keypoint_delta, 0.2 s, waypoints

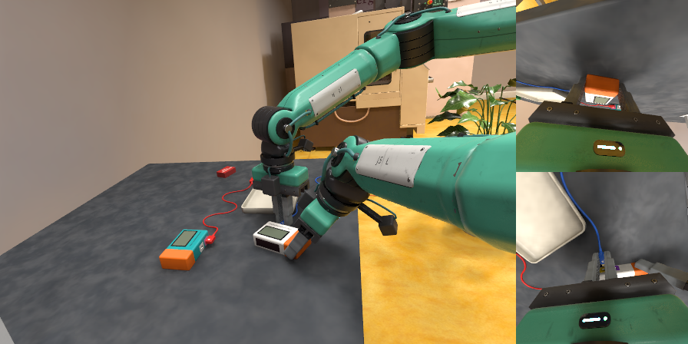R 15 346 610, 0 100 -1, 81 0 -59, 10. L 39 345 519, -46 82 34, -59 0 -81, 60. Camera 367, -4 35 94, 99 12 0

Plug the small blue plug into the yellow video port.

R496500497507499493491499505 L501500500504498507493500490
